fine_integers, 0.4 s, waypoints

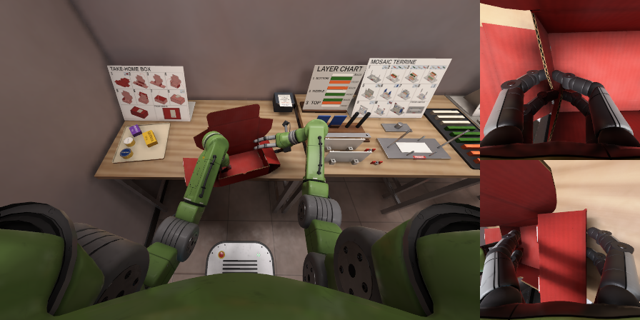R 587 -133 87, 26 61 -75, 24 -79 -56, 106, tips 17 -70 148, 18 51 148, -18 51 146, -18 -74 144. L 492 98 36, 18 5 -98, 23 -97 0, 0, tips 19 -6 138, 18 -20 145, -18 -8 140, -18 6 140. Base. Head 0 57. Camera 100 -1 726, 54 0 -84, 0 -100 0
58699,-13294,8665,-24610,-1909,-4370,10586,1733,-7037,14763,1842,5149,14838,-1842,5064,14613,-1842,-7440,14377,49207,9793,3555,-30816,-3642,-2812,0,1880,-563,13752,1842,-1985,14488,-1842,-753,14039,-1842,643,13975,0,0,0,14,10017

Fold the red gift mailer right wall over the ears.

57334,-13037,9239,-23230,-1883,-1787,10717,1731,-7167,14724,1842,5118,14839,-1842,5070,14615,-1842,-7478,14380,49179,9765,2930,-30855,-3647,-2748,0,1851,-1164,13403,1842,-643,14098,-1842,576,13403,-1842,-389,13540,5,-5,-3,18,10017
